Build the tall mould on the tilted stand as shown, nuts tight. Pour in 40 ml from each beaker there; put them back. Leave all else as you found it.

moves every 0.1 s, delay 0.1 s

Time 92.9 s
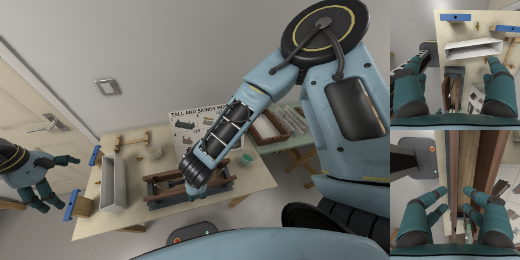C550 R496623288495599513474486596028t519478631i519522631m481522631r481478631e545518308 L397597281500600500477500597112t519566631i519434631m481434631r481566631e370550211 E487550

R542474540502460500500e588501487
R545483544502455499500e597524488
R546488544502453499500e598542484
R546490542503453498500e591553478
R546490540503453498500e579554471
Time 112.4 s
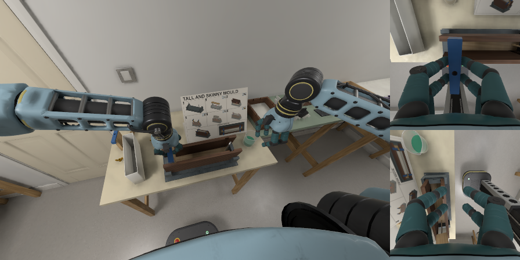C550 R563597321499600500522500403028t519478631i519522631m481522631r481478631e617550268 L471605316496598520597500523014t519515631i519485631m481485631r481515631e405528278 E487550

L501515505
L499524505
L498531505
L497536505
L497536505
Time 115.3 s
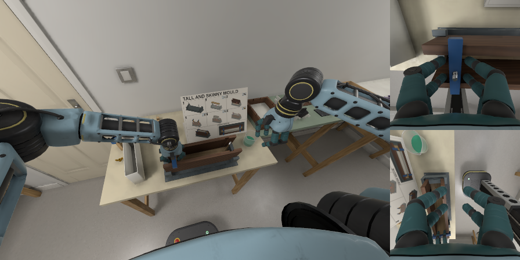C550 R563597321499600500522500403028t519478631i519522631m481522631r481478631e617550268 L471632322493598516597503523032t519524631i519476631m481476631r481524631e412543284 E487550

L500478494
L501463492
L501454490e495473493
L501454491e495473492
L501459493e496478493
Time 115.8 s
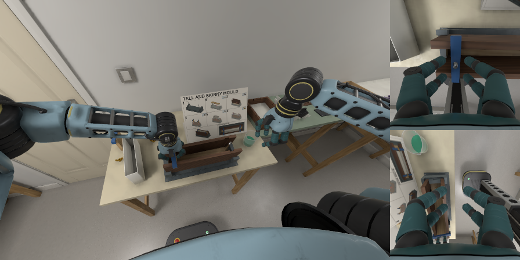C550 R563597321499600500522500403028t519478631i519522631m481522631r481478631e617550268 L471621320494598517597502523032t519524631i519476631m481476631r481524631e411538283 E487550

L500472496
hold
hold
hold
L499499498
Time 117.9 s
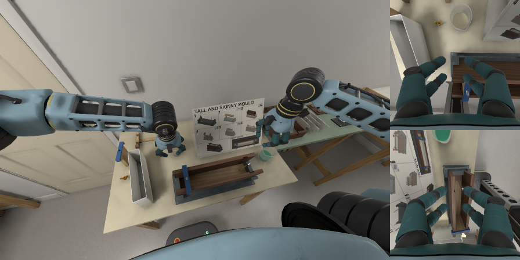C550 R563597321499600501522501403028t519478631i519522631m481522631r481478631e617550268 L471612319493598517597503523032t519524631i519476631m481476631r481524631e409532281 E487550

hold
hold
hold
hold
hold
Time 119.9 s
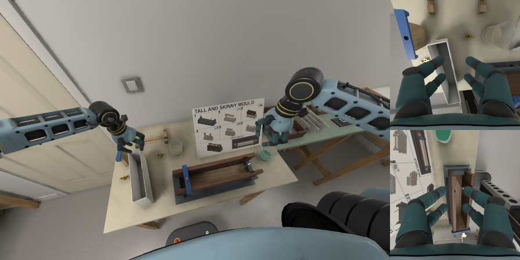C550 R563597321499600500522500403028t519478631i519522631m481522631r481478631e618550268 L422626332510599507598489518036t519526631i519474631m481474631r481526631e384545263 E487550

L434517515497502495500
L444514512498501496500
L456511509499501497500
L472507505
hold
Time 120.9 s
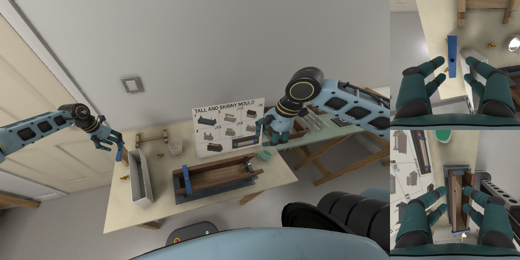C550 R563597321499600500522500403028t519478631i519522631m481522631r481478631e618550268 L397632338517598503597482517036t519526631i519474631m481474631r481526631e384552264 E487550

L501520499
L501528498
L501530498
L501529498
L500524499
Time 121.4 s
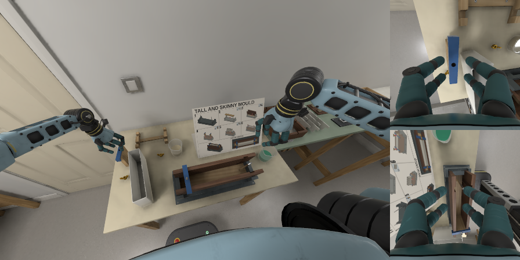C550 R563597321499600500522500403028t519478631i519522631m481522631r481478631e618550268 L398639338517598502597483517036t519526631i519474631m481474631r481526631e385555265 E487550

L500516499
hold
hold
hold
hold
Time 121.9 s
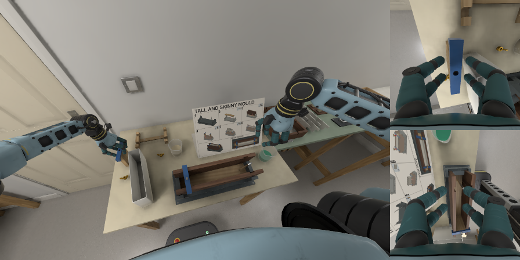C550 R563597321499600500522500403028t519478631i519522631m481522631r481478631e618550268 L398646338517598503597483517036t519526631i519474631m481474631r481526631e387559266 E487550

Lt500495500i500505500m500505500r500495500
hold
Li500505500m500505500r500495500
Lt500495500i500505500m500505500r500495500
Lt500495500i500505500m500505500r500495500
Lt500495500i500505500m500505500r500495500
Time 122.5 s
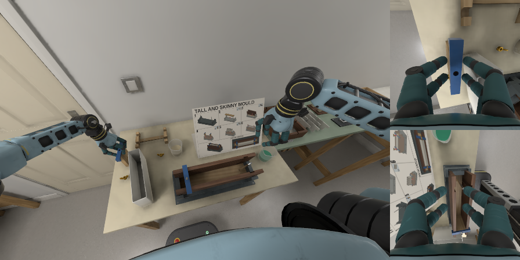C550 R563597321499600500522500403028t519478631i519522631m481522631r481478631e618550268 L398646338517598503597483517023t519520631i519480631m481480631r481520631e387559266 E487550

Lt500495500i500505500m500505500r500495500
Lt500500501i500505500m500502500r500495500
Lt500497499i500505498m500505498r500495498
Lt500491496i500513494m500514494r500487494
Lt500485493i500521490m500521490r500479490
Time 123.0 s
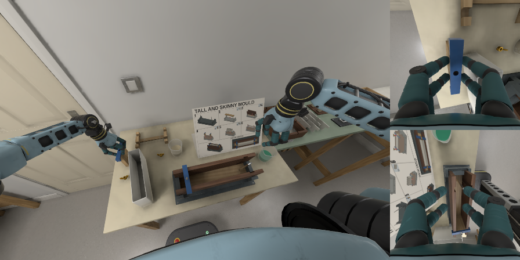C550 R563597321499600500522500403028t519478631i519522631m481522631r481478631e618550268 L398646338517598503597483517018t519517632i519483632m481483632r481517632e387559266 E487550

Lt500485493i500522489m500523489r500478489
L500499498i500522490m500522490r500479490
Lt500487495
hold
Lr500480491
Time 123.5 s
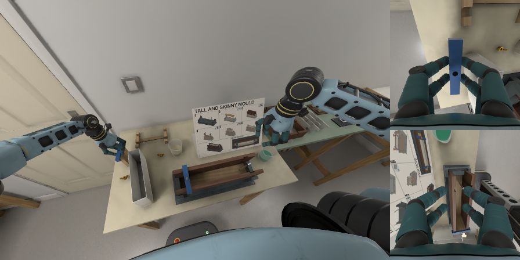C550 R563597321499600500522500403028t519478631i519522631m481522631r481478631e618550268 L398646337517598503597483517014t519515630i519484631m481484631r481515630e387559266 E487550

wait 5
L501499499
hold
hold
L500492499
L500483498
L500469498
L500457499
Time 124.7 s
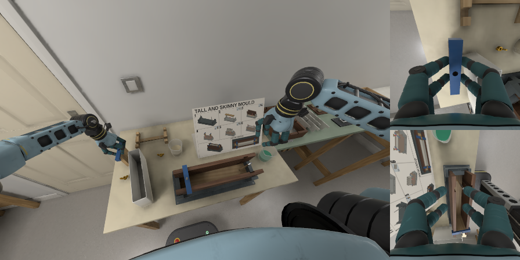C550 R563597321499600500522500403028t519478631i519522631m481522631r481478631e618550268 L398644337517598503597483517014t519515630i519484631m481484631r481515630e387558266 E487550

L500445499
L500435499
L500430499e494468492
L500430498
L500438498
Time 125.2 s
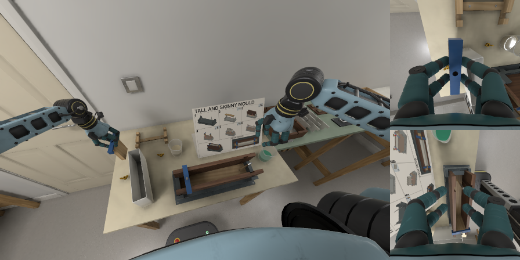C550 R563597321499600500522500403028t519478631i519522631m481522631r481478631e618550268 L398624338517598503597483517014t519515630i519484631m481484631r481515630e383549262 E487550

L500449498
L500466499
hold
hold
hold
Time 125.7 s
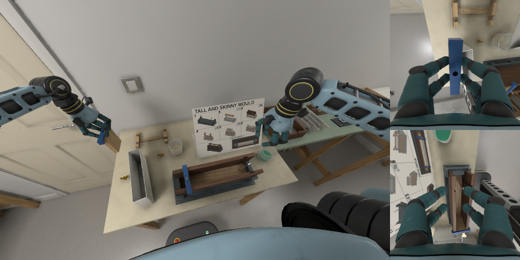C550 R563597321499600500522500403028t519478631i519522631m481522631r481478631e618550268 L398607338517598503597483517014t519515630i519484631m481484631r481515630e382541260 E487550

hold
hold
B499497500
B496488500
B492475501
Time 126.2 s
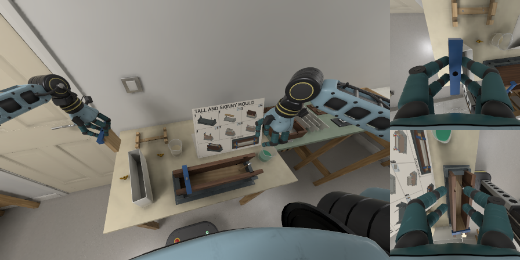C550 R563597321500600500522500403028t519478631i519522631m481522631r481478631e618550268 L398606338517598503597482517014t519515630i519484631m481484631r481515630e382541260 E487550

L505497498 B489463501
B486453501
B484446500
Lt500488495i500523489m500523489 B483443501
B483445501
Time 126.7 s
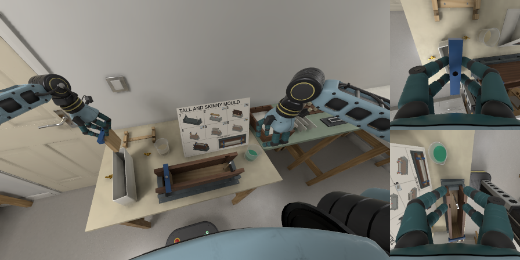C550 R563597321499600500522500403028t519478631i519522631m481522631r481478631e615550267 L398606338517598503597483517014t519515630i519484631m481484631r481515630e378541260 E487550

B484449501
B486457501
B490467501
B494479500
hold
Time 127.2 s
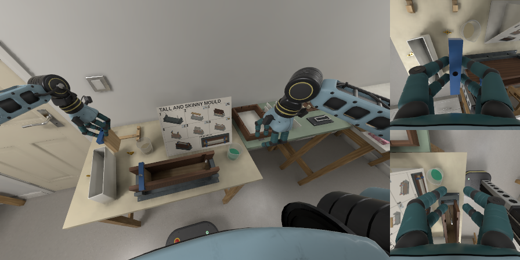C550 R562597321499600500522500403028t519478631i519522631m481522631r481478631e615550268 L397606338517599503597483517014t519515630i519484631m481484631r481515630e379541260 E487550

hold
hold
hold
hold
hold
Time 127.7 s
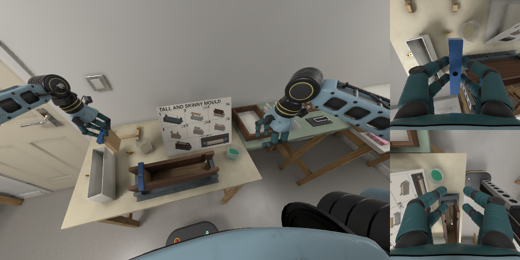C550 R563597321500600500522500403028t519478631i519522631m481522631r481478631e619550268 L398606338518598503597482517014t519515630i519484631m481484631r481515630e383541260 E487550

hold
hold
hold
hold
hold
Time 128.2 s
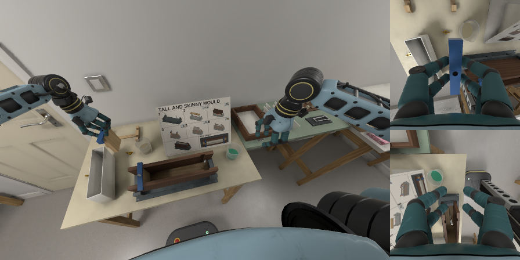C550 R563597321499600500522500403028t519478631i519522631m481522631r481478631e618550268 L398606338517598503597483517014t519515630i519484631m481484631r481515630e382541260 E487550

hold
hold
hold
L499488498
L499476497
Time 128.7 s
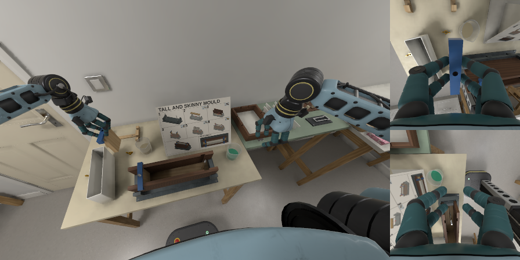C550 R563597321499600500522500403028t519478631i519522631m481522631r481478631e618550268 L398606338517598503597483517014t519515630i519484631m481484631r481515630e382541260 E487550

L508462494501500500500
L521455489501500501500
L541461485502499501500
L557473481502499502500
L568486480503499501500
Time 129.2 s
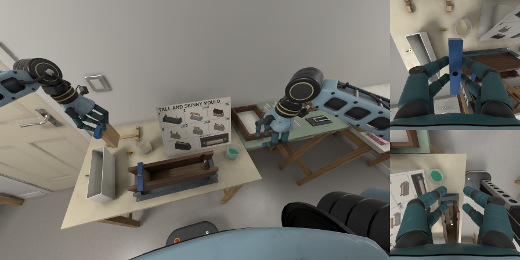C550 R563597321499600500522500403028t519478631i519522631m481522631r481478631e618550268 L405593335516599504597483517014t519515630i519484631m481484631r481515630e381537257 E487550

L573494479503499501500e505488503
L574498478503499501500e509487508
L575499478503499501500
L575500477503499501500
L576499477503499501500
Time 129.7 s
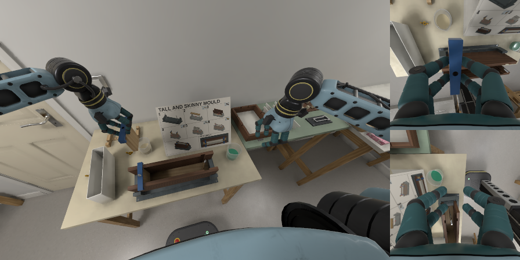C550 R563597321499600500522500403028t519478631i519522631m481522631r481478631e618550268 L435591327513599510597486518014t519515630i519484631m481484631r481515630e384531259 E487550

L576500478503499501500
L576500478503499501500e531485527
L575500478503499501500e536484528
L575500478503499500500e542483529
L575499477503499500500
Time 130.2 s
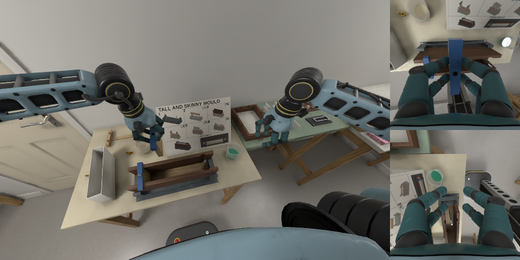C550 R563597321499600500522500403028t519478631i519522631m481522631r481478631e618550268 L461590320510599513597487519014t519515630i519484631m481484631r481515630e392526267 E487550

L575500477503499500500
L575500477503499501500
L575500478504499501500
L574499478504499501500
L570501479
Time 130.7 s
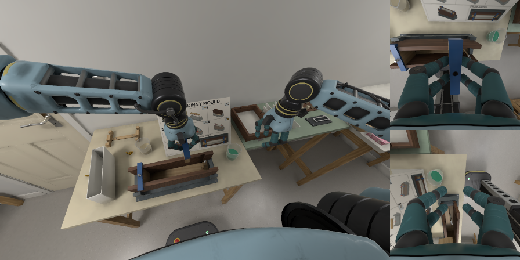C550 R563597321499600500522500403028t519478631i519522631m481522631r481478631e617550268 L490591312508598518597489520014t519515630i519484631m481484631r481515630e412521278 E487550

L557506484503500500500
L540512489
L523512494
hold
hold
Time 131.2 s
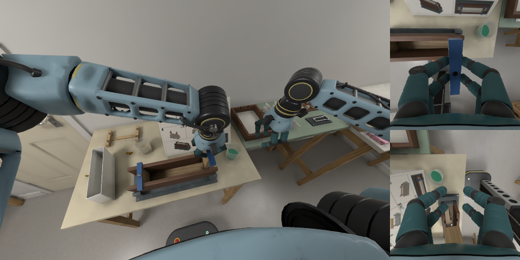C550 R562597321499600500522500403028t519478631i519522631m481522631r481478631e617550268 L508594308507598520597489520014t519515630i519484631m481484631r481515630e431521282 E487550

Li500523488r500481492
hold
hold
L499501498500499500500
L497503498
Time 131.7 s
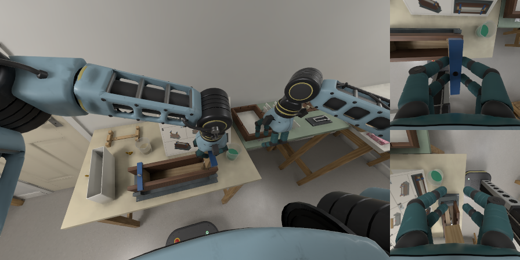C550 R562597321499600500522500403028t519478631i519522631m481522631r481478631e617550268 L509595308507598521597489520014t519515630i519485630m481484631r481515630e432521283 E487550

L497504498
L497504499
L498504499
L499505499
L499505499e503500500
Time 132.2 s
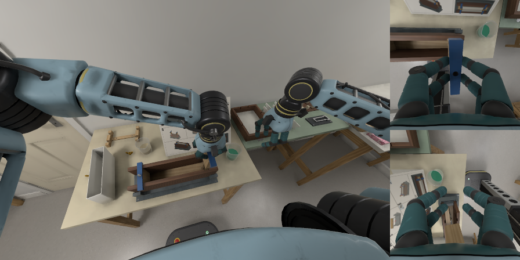C550 R562597321499600500522500403028t519478631i519522631m481522631r481478631e617550268 L508596308507598521597489520014t519515630i519485630m481484631r481515630e432521283 E487550

L499505500
L499505500
L498505500
L498505500
L498505499
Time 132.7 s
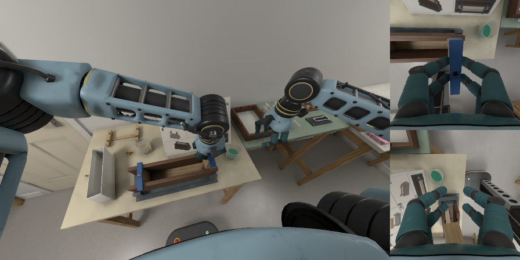C550 R562597321499600500522500403028t519478631i519522631m481522631r481478631e617550268 L508598308507598520597489520014t519515630i519485630m481484631r481515630e432521283 E487550

L499504499
L499502499501500500500
hold
hold
L499499498
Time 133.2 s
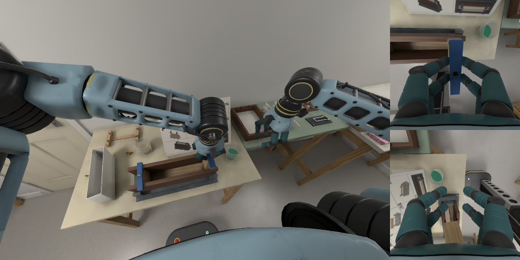C550 R562597321499600500522500403028t519478631i519522631m481522631r481478631e617550268 L508600308507597521597489520014t519515630i519485630m481484631r481515630e432522283 E487550

hold
hold
hold
hold
L498499498
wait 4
L498501498
L497503496501500499500
L496505495502500498500
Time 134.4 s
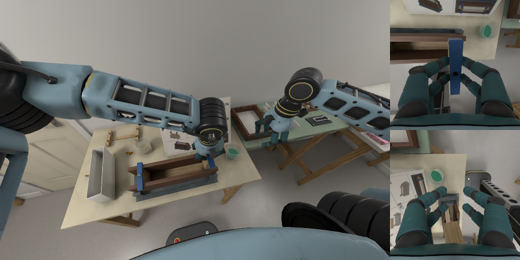C550 R562597321499600500522500403028t519478631i519522631m481522631r481478631e617550268 L508600308507597521597489520014t519515630i519485630m481484631r481515630e432522283 E487550

L496505494503501497500
L497505496
L497505497
L498505499
L499505499
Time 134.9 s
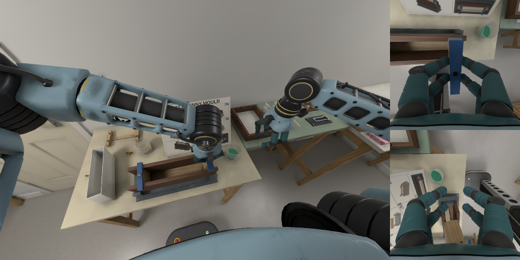C550 R562597321499600500522500403028t519478631i519522631m481522631r481478631e617550268 L507602307510597524597486519014t519515630i519485630m481484631r481515630e430522283 E487550

L499505499
L499505499
hold
hold
hold
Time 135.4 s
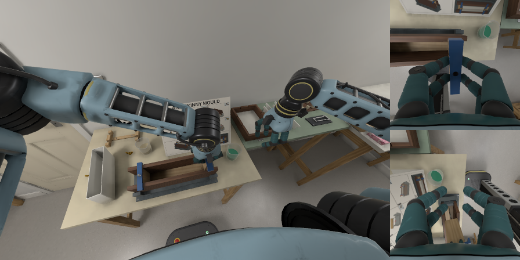C550 R562597321499600500522500403028t519478631i519522631m481522631r481478631e617550268 L507604308510597524597485519014t519515630i519485630m481484631r481515631e431523283 E487550

L499500498
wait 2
L500502500498499501500
L501504503497499502500
L501506504496499502500
L501508505495499502500
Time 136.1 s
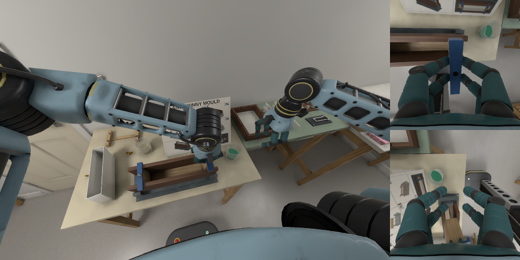C550 R562597321499600500522500403028t519478631i519522631m481522631r481478631e617550268 L507605308509597522597487520014t519515630i519485630m481484631r481515631e431523284 E487550

L500516505
L499524506498500501500
L498532505
L498535505
L497536505
